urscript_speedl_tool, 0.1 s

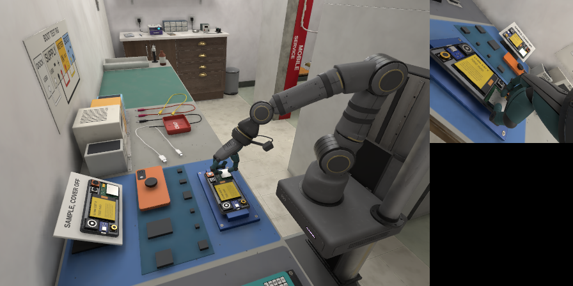R 33 474 563, -1 100 -1, -95 -1 -30, 9, tips 14 23 89, 15 53 90, 6 37 62. Base. Camera 503, 1 54 84, 100 -1 0

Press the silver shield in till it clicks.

speedl(in_tool([-0.001, 0.002, 0.022, 0.00, 0.00, 0.00]), a=5)
rq_move(254)
set_thumb([0.001, 0.012, -0.001])
set_index([0.000, 0.000, 0.000])
set_middle([0.000, 0.000, 0.000])
set_base([0.000, 0.000, 0.00])
